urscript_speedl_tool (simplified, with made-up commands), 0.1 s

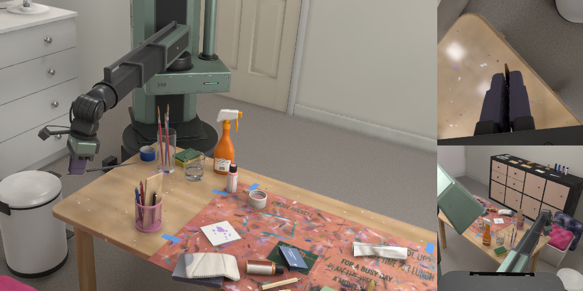R -357 709 1167, -22 97 -11, -46 0 89, 5. Base. Camera 1225, 3 46 89, 100 -6 0

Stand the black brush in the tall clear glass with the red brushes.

speedl(in_tool([-0.009, 0.013, -0.007, 0.08, 0.04, 0.02]), a=5)
rq_move(255)
set_base([0.000, 0.000, 0.00])
